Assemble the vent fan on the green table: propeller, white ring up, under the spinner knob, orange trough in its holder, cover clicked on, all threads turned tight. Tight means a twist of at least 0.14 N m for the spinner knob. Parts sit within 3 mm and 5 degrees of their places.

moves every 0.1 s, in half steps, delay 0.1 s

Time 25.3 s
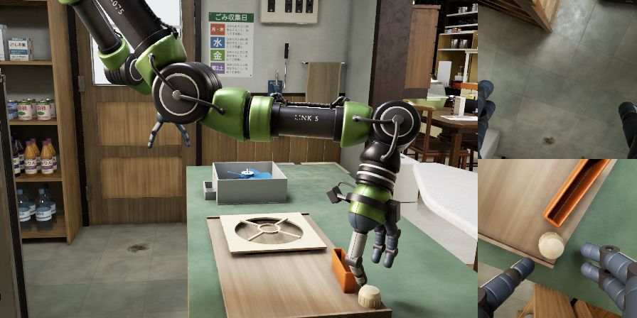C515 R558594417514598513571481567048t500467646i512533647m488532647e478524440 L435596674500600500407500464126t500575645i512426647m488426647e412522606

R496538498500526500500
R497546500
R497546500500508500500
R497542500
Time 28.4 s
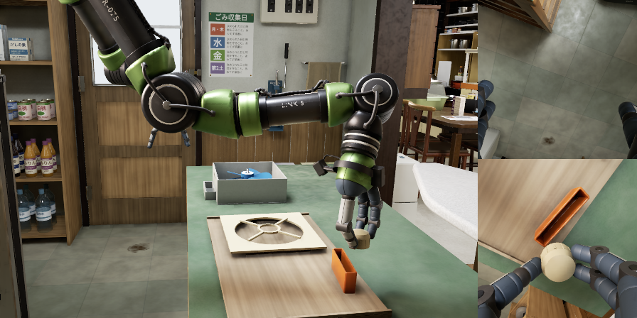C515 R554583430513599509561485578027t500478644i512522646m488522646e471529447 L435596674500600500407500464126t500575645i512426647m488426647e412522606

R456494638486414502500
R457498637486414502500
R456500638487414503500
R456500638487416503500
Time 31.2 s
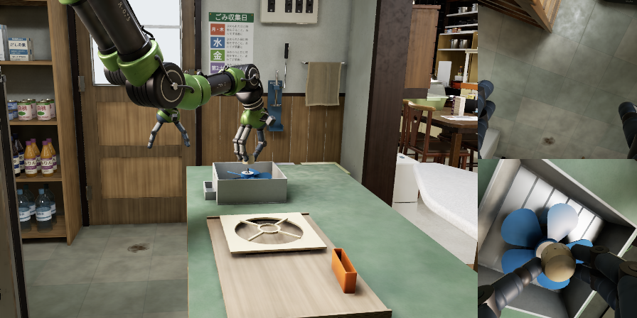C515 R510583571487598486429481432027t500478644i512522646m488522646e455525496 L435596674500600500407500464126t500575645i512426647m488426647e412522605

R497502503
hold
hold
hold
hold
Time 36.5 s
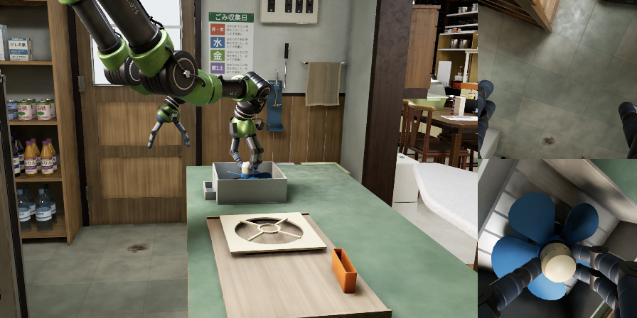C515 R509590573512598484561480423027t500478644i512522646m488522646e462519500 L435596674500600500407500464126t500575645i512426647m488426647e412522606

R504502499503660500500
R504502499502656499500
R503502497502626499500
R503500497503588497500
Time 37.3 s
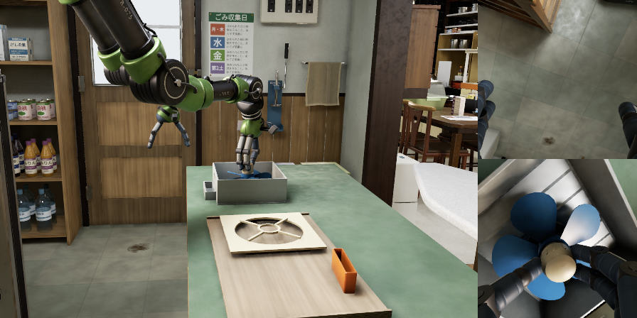C515 R510590573491598483457481412027t500478644i512522646m488522647e457523497 L435596674500600500407500464126t500575645i512426647m488426647e412522605

hold
Rt500509498m500490497
Rt500507499i500494499m500493498
R499500496500498500500t500502499i500498499m500497499
R497502497500492500500t500499500i500501500m500501500
R497502497500472500500t500498500i500502500m500502500
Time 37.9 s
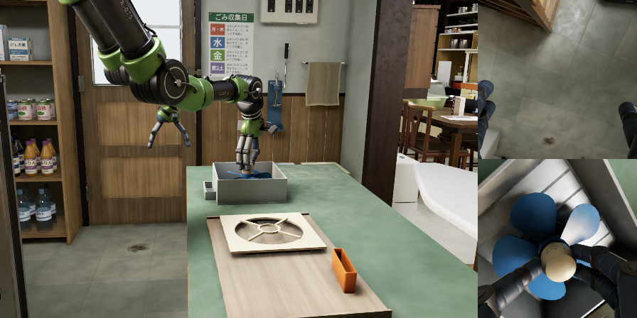C515 R510590573492598483457481412028t500478644i512523646m488523647e457523497 L435596674500600500407500464126t500575645i512426647m488426647e412522605

R497502497500448500500t500497500i500503500m500503500
R495500497500410500500
R495498497500378500500t500498500m500502500
R493496498500354500500
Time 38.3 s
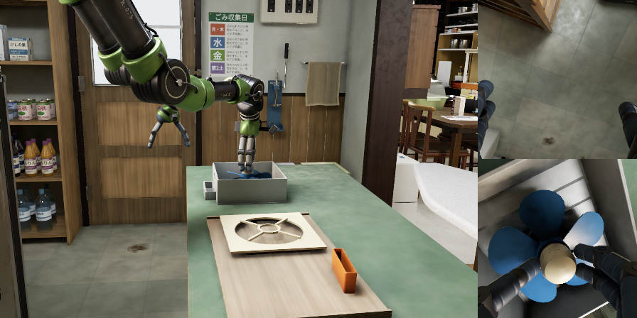C515 R510591573497598480484480403034t500474644i512526646m488525647e457523497 L435596674500600500407500464126t500575645i512426647m488426647e412522605

R493496498501342502500
R493496498501338502500
R495498497503336503500
R496498495501336502500
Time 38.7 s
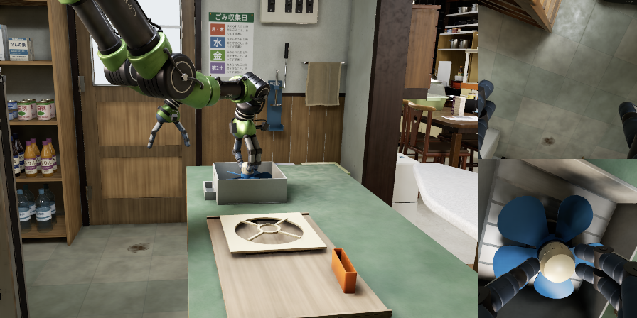C515 R509591572513598483560479423036t500473645i512526646m488526647e460520499 L435596674500600500407500464126t500575645i512426647m488426647e412522605

R496498493501336502500
R496496493501338502500m500501500
R496496493500338503500t500499501
R496496493500338503500i500501500
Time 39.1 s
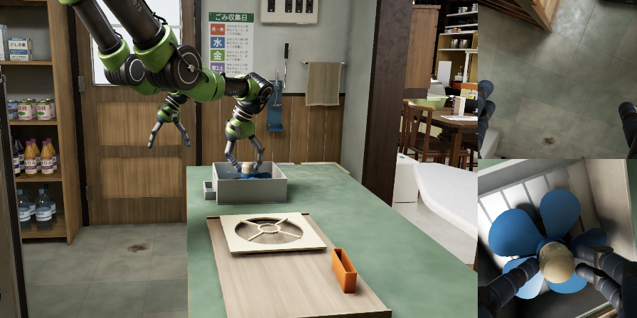C515 R510591572521598501598479507036t500473645i512526646m488527647e464514504 L435596674500600500407500464126t500575645i512426647m488426647e412522605

R498496494498338501500m500501500
R499498493498338501500t500499500
R500496494498338501500
R500498494498336501500
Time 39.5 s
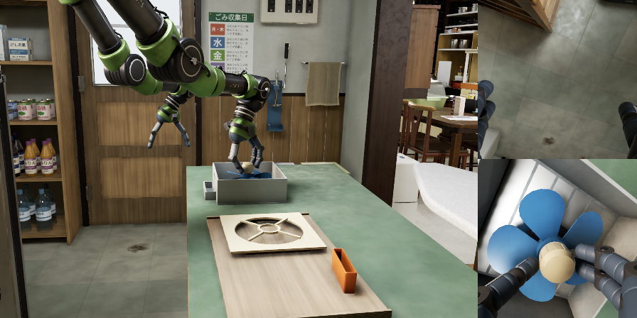C515 R510591572514598515566479572038t500472645i512527646m488527647e464512507 L435596674500600500407500464126t500575645i512426647m488426647e412522605

R500498494497336500500
R500498494497336500500
R500498494497338500500
R502496496497338500500
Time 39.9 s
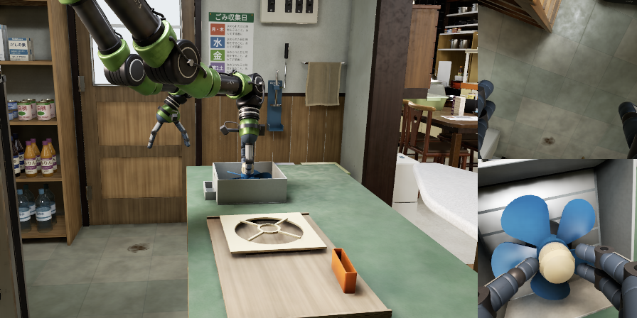C515 R510591572498598520488480597038t500472645i512527646m488527647e462513508 L435596674500600500407500464126t500575645i512426647m488426647e412522605

R502498496499338498500
R503498497499336498500
R502498499500336497500
R501498502500336497500
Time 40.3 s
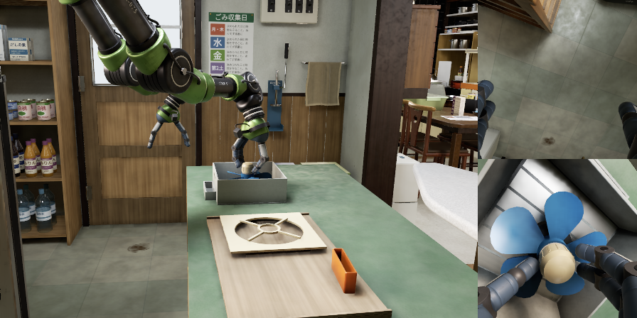C515 R510591572482598509413480544038t500472645i512527646m488527647e458519503 L435596674500600500407500464126t500575645i512426647m488426647e412522605

R500498500500338497500
R500498500500338497500
R501496502500344497500
R501498502502374496500
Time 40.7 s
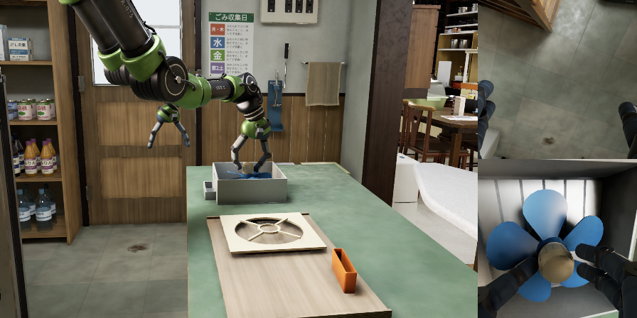C515 R510591572481598492410480462038t500472645i512527646m488527647e456523499 L435596674500600500407500464126t500575645i512426647m488426647e412522605

R503498500503412497500
R502498499502450499500
hold
R497498497
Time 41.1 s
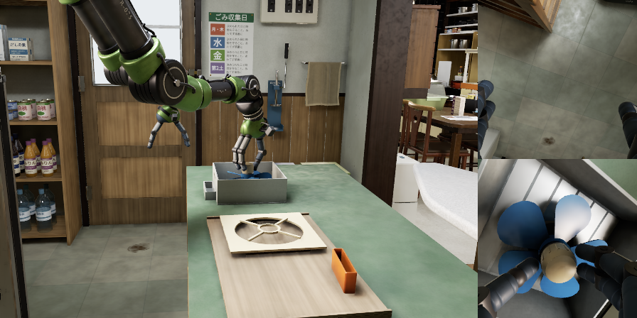C515 R510590573487598486430481432038t500472645i512527646m488527647e456523497 L435596674500600500407500464126t500575645i512426647m488426647e412522605

hold
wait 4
R499498496500502500500t500504500i500496500m500495500
R499498496500506500500
R500498497500510500500t500504500i500496500m500495500
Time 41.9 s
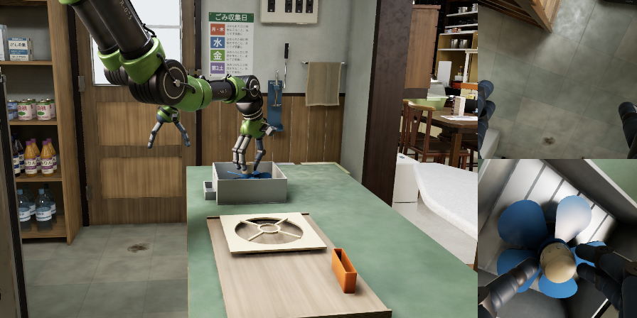C515 R510590573487598486431481430035t500473645i512526646m488526647e456523497 L435596674500600500407500464126t500575645i512426647m488426647e412522605

R500498497500518500500t500499500i500496500m500495500
R499498496500538500500t500502499i500499500m500498499
R499498496500564500500t500506498i500497499m500495498
R500498494500600500500t500511497i500495498m500493497
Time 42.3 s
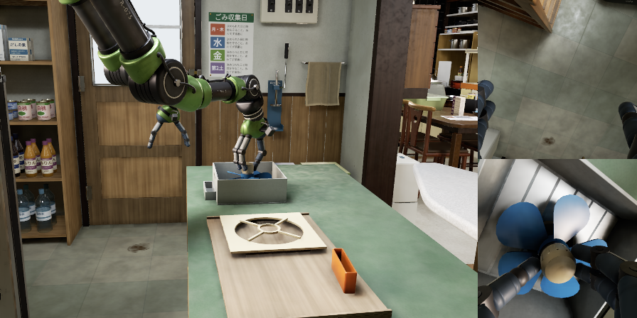C515 R510590572485598487425480436032t500474645i512523646m488523647e456523497 L435596674500600500407500464126t500575645i512426647m488426647e412522605

R500498494500628500500t500509498i500496499m500494499
R499498493500646500500m500495499
R498498491500656500500t500509498i500495499m500494499
R496498493499660498500m500493498
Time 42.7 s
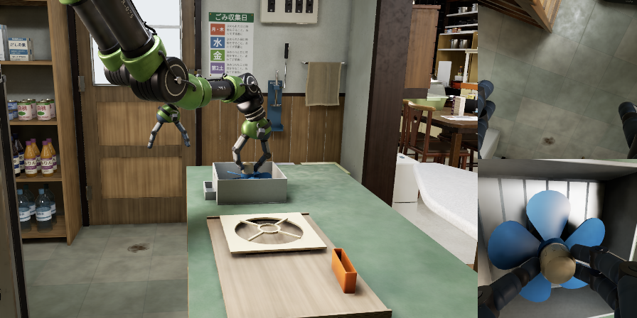C515 R510591572480598497403480488029t500476645i512522646m488522646e456522500 L435596674500600500407500464126t500575645i512426647m488426647e412522605

R496498493499662498500t500511497i500494498m500492498
R495498494497660500500
R495498494497660500500i500494498
R493498495498660501500
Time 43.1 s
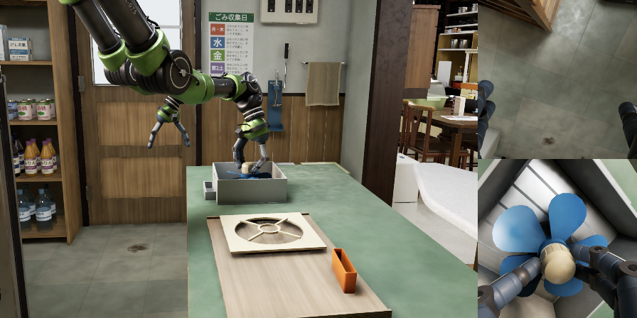C515 R510591572486598515434480573028t500476645i512521646m488521646e459516505 L435596674500600500407500464126t500575645i512426647m488426647e412522605

R493498495498660501500
R493498495498660501500
R493498498500660503500
R493498498500662503500
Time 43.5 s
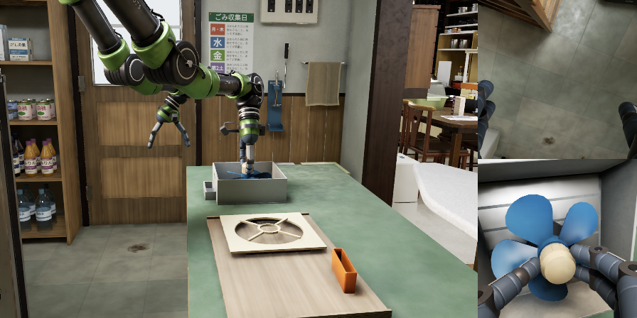C515 R510591572503598520511480597028t500477645i512521646m488521646e463512508 L435596674500600500407500464126t500575645i512426647m488426647e412522605

R494498500501662504500
R494498500501662504500
R496498501501662504500
R496498501503662503500
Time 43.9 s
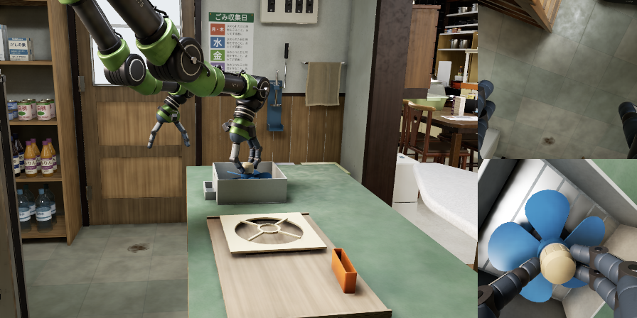C515 R509591572516598513574480564028t500477645i512521646m488521646e465512507 L435596674500600500407500464126t500575645i512426647m488426647e412522605

R497498503503662503500
R497498503503660503500
R500498503503660503500
R500498503503662503500
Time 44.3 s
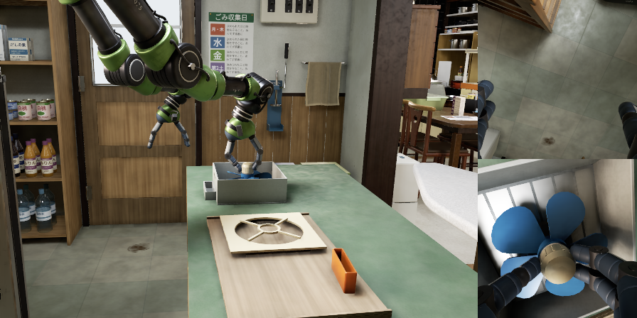C515 R509591572520598497597480486028t500477645i512521646m488521646e464515503 L435596674500600500407500464126t500575645i512426647m488426647e412522605

R501498502503662500500
R501498502503662500500
R503498500503662500500
R502498499504662499500
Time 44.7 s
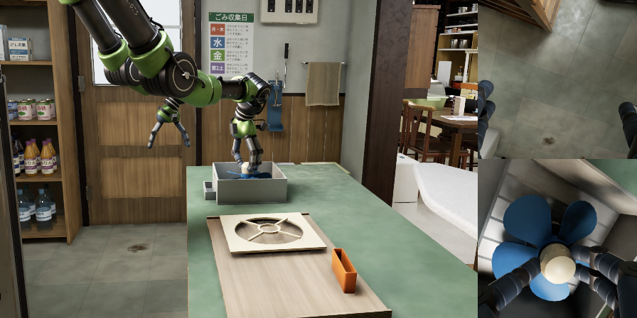C515 R510591573511598483553480418028t500477645i512521646m488521646e461520499 L435596674500600500407500464126t500575645i512426647m488426647e412522605

R503498497504656499500
R502498499503624497500
R502498499503588497500
R500498500502548499500
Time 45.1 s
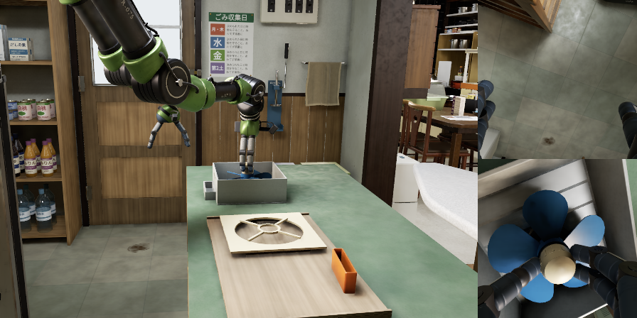C515 R510591572495598481476480405028t500477645i512521646m488521646e457523497 L435596674500600500407500464126t500575645i512426647m488426647e412522605

R500498500502524499500
Rt500508498i500495499m500493498
Rt500506498i500496499m500494498
Rt500506499
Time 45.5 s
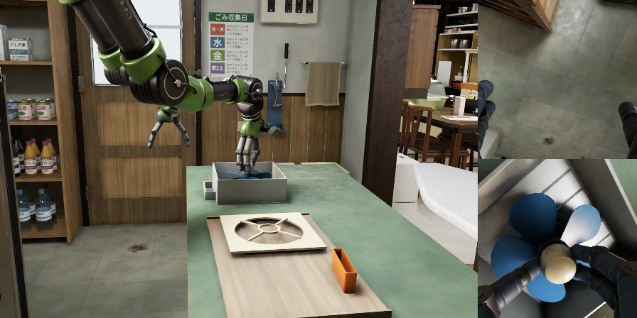C515 R510591573491598483456481412028t500477645i512522646m488522647e457523496 L435596674500600500407500464126t500575645i512426647m488426647e412522605

Rt500507498i500494498
Rt500506499i500495499
R499498498500498500500t500502500i500498500m500498500
R499498498500492500500t500499500i500501500m500501500
R496498498500472500500t500498500i500502500m500502500
R496498498500446500500t500496500i500503500m500503500
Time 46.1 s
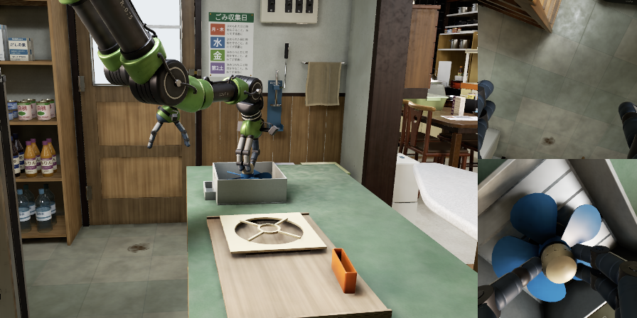C515 R510591573492598483458481411030t500476645i512524646m488524647e457523497 L435596674500600500407500464126t500575645i512426647m488426647e412522605

R495498497500408500500
R495498497500376500500
R495498497500354500500i500501500m500502500
R496496498501344502500i500501500
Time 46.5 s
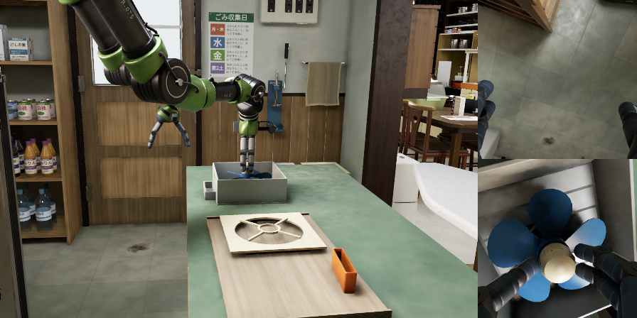C515 R510591572501598480503480402036t500473645i512526646m488526647e458523497 L435596674500600500407500464126t500575645i512426647m488426647e412522605

R494496500501338502500t500499500i500501500
R496496498501338502500i500501500
R495496497501336502500
R495496494501338502500
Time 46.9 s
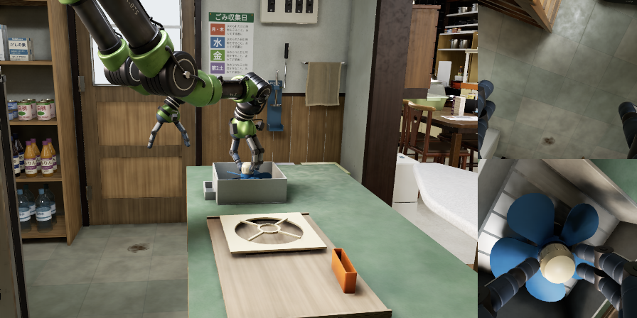C515 R510591572516598487576479438038t500472645i512527647m488527647e461519500 L435596674500600500407500464126t500575645i512426647m488426647e412522605

R495496494500338503500
R496496493500338503500
R496496493500336503500
R498496494500336503500
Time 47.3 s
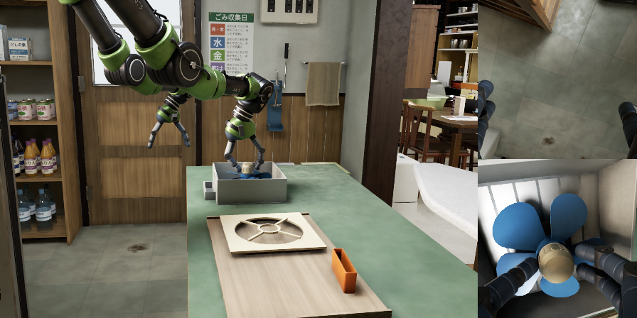C515 R510591572520598506594480528038t500472645i512527647m488527647e465513506 L435596674500600500407500464126t500575645i512426647m488426647e412522605

R498498494498336501500
R500496494498338501500
R501498492497338500500
R502498493497338500500
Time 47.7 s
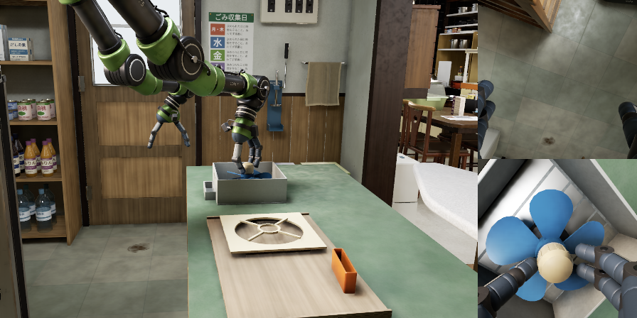C515 R510591572510598518549480585038t500472645i512527647m488527647e465511508 L435596674500600500407500464126t500575645i512426647m488426647e412522605

R500498494497336500500
R502498496497336500500
R502496496499336498500
R503496497499338498500
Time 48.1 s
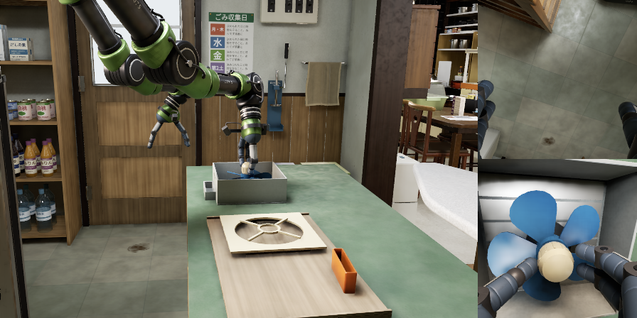C515 R510591572493598519467480592039t500471645i512527647m488527647e462513507 L435596674500600500407500464126t500575645i512426647m488426647e412522605

R502498499499338498500
R502498499499338498500
R500498500500336497500
R500498500500336497500
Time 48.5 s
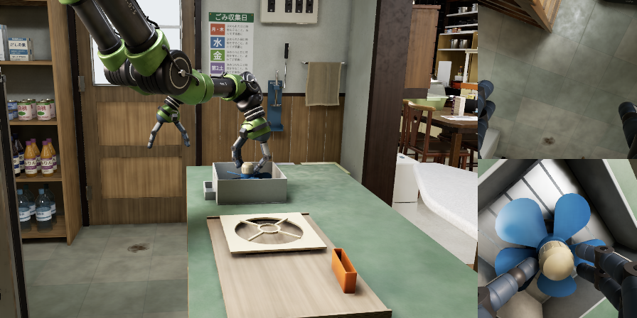C515 R510590572480598505405480524039t500471645i512527647m488527647e457520502 L435596674500600500407500464126t500575645i512426647m488426647e412522605

R500498500500338497500
R501498502500344497500
R500498500503374497500
R503496500503412497500
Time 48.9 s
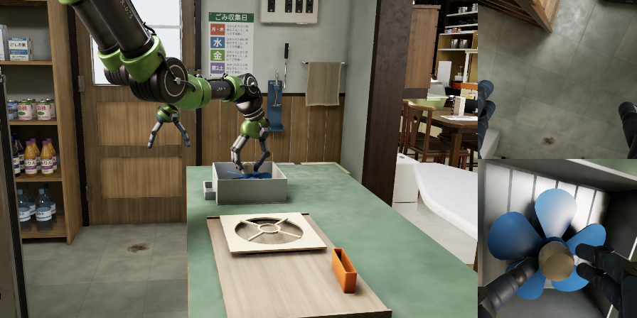C515 R510590573482598490414480453039t500471645i512527647m488527647e456522499 L435596674500600500407500464126t500575645i512426647m488426647e412522605

R502498499502450499500
hold
hold
hold
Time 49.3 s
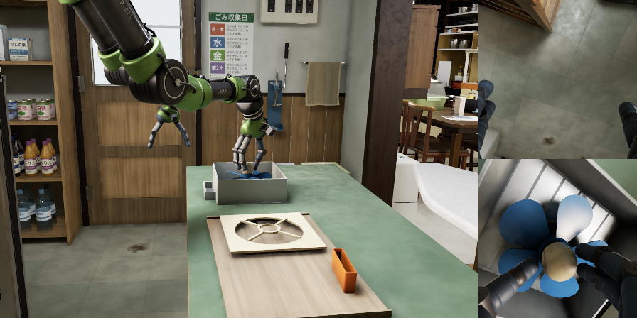C515 R510590573487598486431481430039t500471645i512527647m488527647e456523497 L435596674500600500407500464126t500575645i512426647m488426647e412522605

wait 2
R497498497500502500500t500504500i500495500m500494500
R497498497500506500500
R497498497500510500500t500504500i500495500
R500498497502518499500t500504501i500501500m500499500
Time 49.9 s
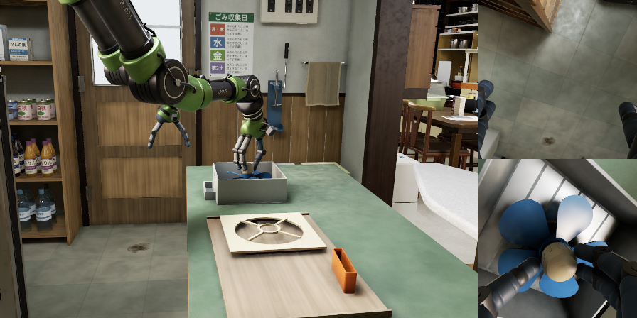C515 R510590573487598486431481430033t500474645i512525647m488524647e456523497 L435596674500600500407500464126t500575645i512426647m488426647e412522605

R500498497502540499500t500501500i500499499m500498499
R502498496500564500500t500504499i500495499m500495499
R500498494500600500500t500508497i500491498m500490497
R502498493500628500500t500510496i500490498m500489497
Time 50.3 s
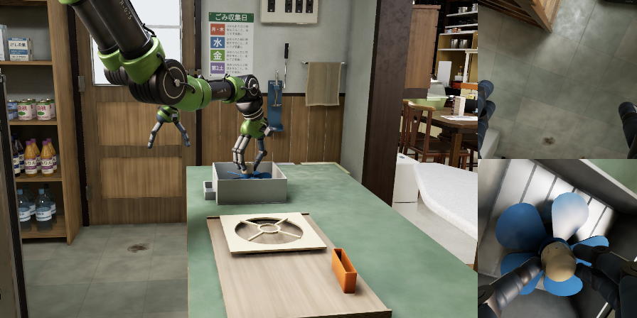C515 R510590573484598490417481448029t500477645i512523646m488523647e456523498 L435596674500600500407500464126t500575645i512426647m488426647e412522605

R501498492500646500500i500492498
R501498492500656500500t500511496i500491498
R501498492500660500500i500492498
R498496491499660498500
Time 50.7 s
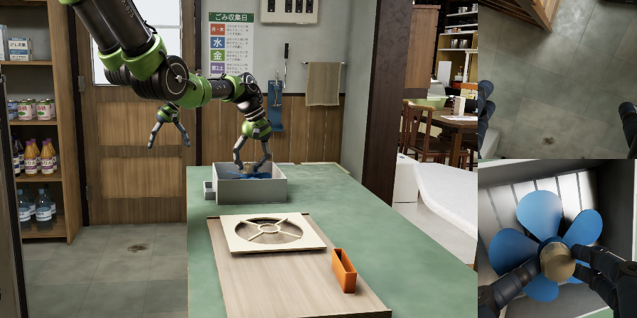C515 R510591572480598502402480508028t500477645i512522646m488521647e457521501 L435596674500600500407500464126t500575645i512426647m488426647e412522605

R498496491499660498500
R496496493499660498500
R495496494500660500500
R493496495500662500500
